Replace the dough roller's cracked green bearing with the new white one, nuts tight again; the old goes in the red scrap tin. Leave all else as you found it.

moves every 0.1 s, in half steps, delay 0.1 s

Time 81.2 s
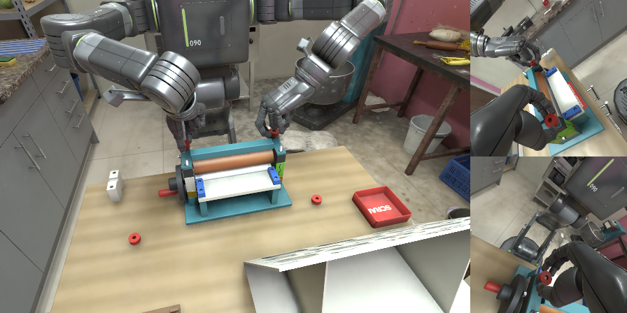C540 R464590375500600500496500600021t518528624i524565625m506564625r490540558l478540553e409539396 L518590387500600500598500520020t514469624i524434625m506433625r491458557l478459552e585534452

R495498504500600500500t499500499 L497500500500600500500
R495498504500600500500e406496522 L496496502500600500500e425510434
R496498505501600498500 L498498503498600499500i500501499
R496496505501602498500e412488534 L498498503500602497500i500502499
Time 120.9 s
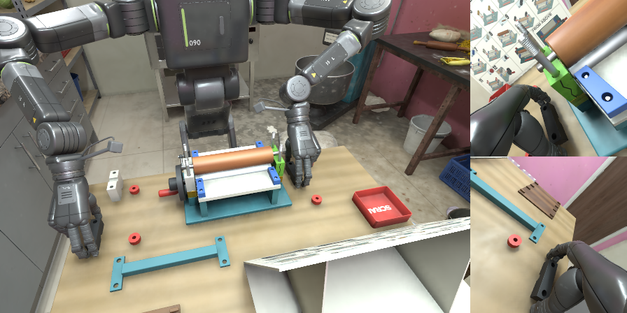C540 R413627339500600500522500402085t515497625i524597626m506597626r490541560l478540554e359546417 L535627389500600500479500598086t515504624i524403626m507403626r490459560l478460554e587542454

Rr500501503l500500502 Ll500500502
Rr500500502 Lr500500502
Rr500500502 Lr500500502
Rl501500501 Ll501500502
R502486501 L502488501
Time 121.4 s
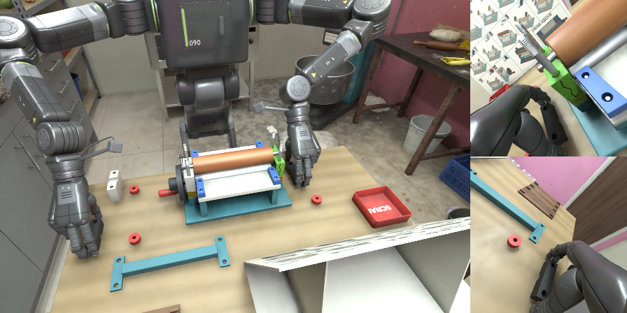C540 R413627339500600500522500402086t515496625i524597626m506597626r490540565l478540558e359546417 L535627389500600500479500598086t515504624i524403626m507403625r490460565l478461558e587542454

R502464501 L502470501
R506440505t500505500i500496500m500495500l500499501 L503450502500502500500
R514422508t500510500i500491500m500489500 L504436505500510500500
R531412516t500511500i500490500m500488500 L511422506500516500500
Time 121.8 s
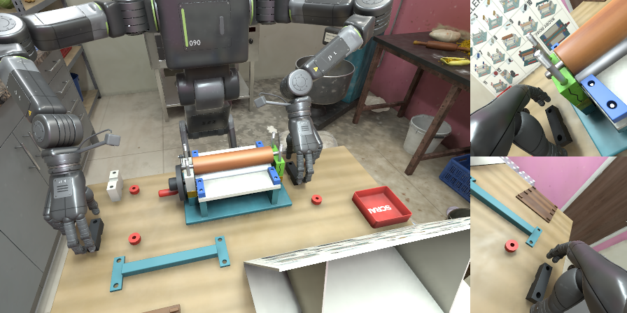C540 R413620339500600500522500402083t515498625i524596626m506596626r490540566l479540559e358544418 L535621389500600500479500598086t515504624i524403626m507403625r490460566l479461559e588539456

R552406524t500504500i500492500m500495500e505462496 L522410507500520500500e522448547
R569410532t500503500i500497500m500497500e516460489 L534406508500524500500e526446559
R581418536t500499500i500502500m500499500e523464482 L544406511500524500500e528458569
R588430539t500505500i500500499m500496500r500500499l500500499e532468477 L553414512500524500500e526472569
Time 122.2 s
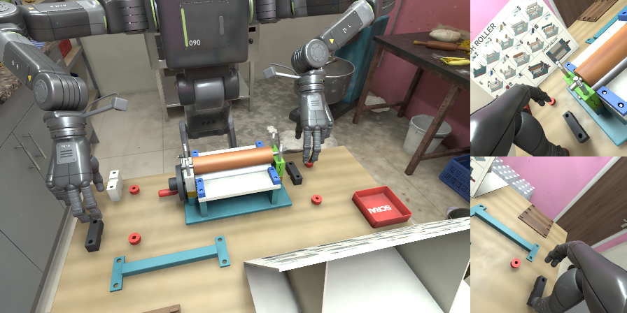C540 R423601343500600500522500402064t515507625i524585626m506586626r490540566l479539560e359536418 L540602390501600500494500600086t515504624i523403626m506403625r490460566l479461559e593528466

R596436542t500500499m500499500r499500500l501500500e542468471 L556422512500522500500
R598444543t500502500i500499500m500498500e552468467 L549442512500518500500
R599450544i500499500m500501500e558470466 L536460509500512500500
R602460547e569468464 L522476507500508500500
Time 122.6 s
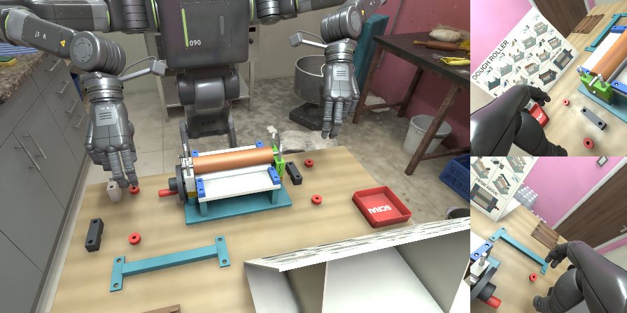C540 R443587352500600500522500402061t515509624i524586625m506583626r490540566l479539559e367529412 L551587392500600500510500600086t515504624i523403626m506403625r490460566l479461559e598524480

R602468547e572470467
R604476548e580476467
R604484548e587478470 L499498502
R602500547e593486472
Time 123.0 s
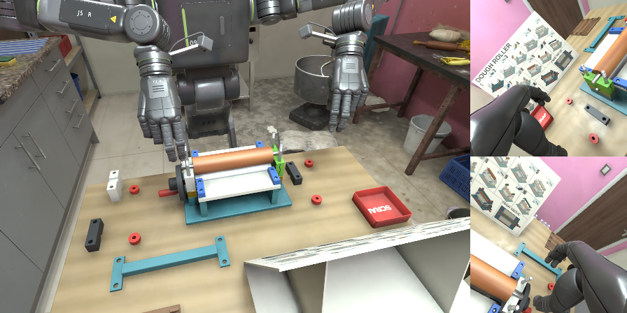C540 R466580362500600500522500402060t515509625i524585625m506584626r490540566l479539560e383523405 L554584393500600500513500599086t515504624i523403626m506403625r490460566l479461559e599524483

R601518545e596498475
R587542540e587516478
R560564527e568528483
R532570517
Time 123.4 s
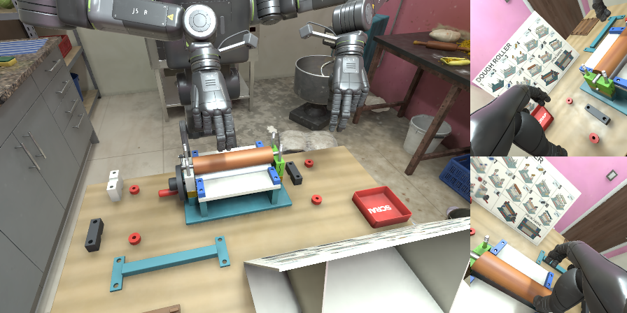C540 R488584372499600500522500402060t515509625i524585625m506584626r490540566l479539560e404522400 L554584393500600500513500599086t515504624i523403626m506403625r490460566l479461559e599524483

R510562510
R499552504
R498544503
R499528502
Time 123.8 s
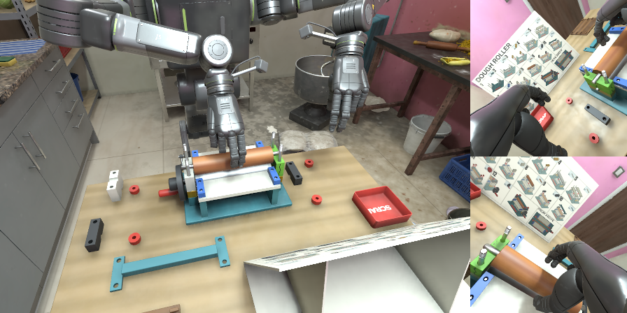C540 R492598374500600500522500402060t515509625i524585625m506584626r490540566l479539560e410530397 L554584393500600500513500599086t515504624i523403626m506403625r490460566l479461559e599524483

R499512502
hold
hold
hold
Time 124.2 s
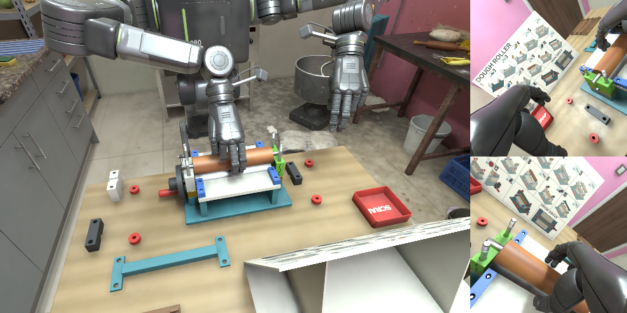C540 R493603374500600500522500402060t515509625i524585625m506584626r490540566l479539560e410532397 L554584393500600500513500599086t515504624i523403626m506403625r490460566l479461559e599524483

hold
hold
R494496501 L494496501
hold
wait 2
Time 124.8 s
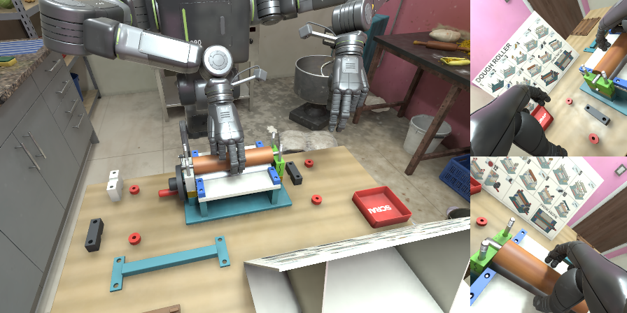C540 R492602374500600500522500402060t515509625i524585625m506584626r490540566l479539560e410532397 L554584393500600500513500599086t515504624i523403626m506403625r490460566l479461559e599524483

Rt500502500i500497500m500497500
Rt500507500i500491500m500491500
Rt500511500i500488500m500488500
Rt500511500i500488500m500489500
